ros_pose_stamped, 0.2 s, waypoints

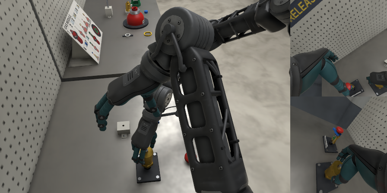R 477 -118 972, 1 0 -100, 62 78 1, 58, tips 15 10 124, 24 83 125, 6 83 125, -10 40 66. L 508 -12 1299, 0 0 -100, -100 0 0, 96, tips 15 12 123, 21 -106 124, 4 -106 125, -13 -107 122. Base. Camera 486 322 1669, -3 -73 -69, -100 8 -5
right_pose: {position: {x: 0.4766, y: -0.1181, z: 0.9722}, orientation: {x: 0.329, y: 0.944, z: 0.001, w: 0.007}}
right_gripper: {position: 0.0583}
right_thumb: {thumb_x: 0.0149, thumb_y: 0.0100, thumb_z: 0.1242}
right_index: {index_x: 0.0240, index_y: 0.0831, index_z: 0.1253}
right_middle: {middle_x: 0.0064, middle_y: 0.0835, middle_z: 0.1250}
right_ring: {ring_x: -0.0099, ring_y: 0.0405, ring_z: 0.0660}
left_pose: {position: {x: 0.5083, y: -0.0122, z: 1.2992}, orientation: {x: -0.707, y: 0.707, z: 0.000, w: 0.000}}
left_gripper: {position: 0.0960}
left_thumb: {thumb_x: 0.0151, thumb_y: 0.0120, thumb_z: 0.1231}
left_index: {index_x: 0.0211, index_y: -0.1057, index_z: 0.1242}
left_middle: {middle_x: 0.0040, middle_y: -0.1062, middle_z: 0.1253}
left_ring: {ring_x: -0.0125, ring_y: -0.1069, ring_z: 0.1216}
base: {forward: 0.0000, left: 0.0000, turn_left: 0.000}

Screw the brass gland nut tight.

right_pose: {position: {x: 0.4781, y: -0.1192, z: 0.9732}, orientation: {x: 0.161, y: 0.987, z: 0.004, w: 0.003}}
right_gripper: {position: 0.0584}
right_thumb: {thumb_x: 0.0145, thumb_y: 0.0095, thumb_z: 0.1242}
right_index: {index_x: 0.0240, index_y: 0.0833, index_z: 0.1253}
right_middle: {middle_x: 0.0064, middle_y: 0.0834, middle_z: 0.1250}
right_ring: {ring_x: -0.0099, ring_y: 0.0405, ring_z: 0.0661}
left_pose: {position: {x: 0.5086, y: -0.0122, z: 1.2996}, orientation: {x: -0.707, y: 0.707, z: 0.000, w: 0.000}}
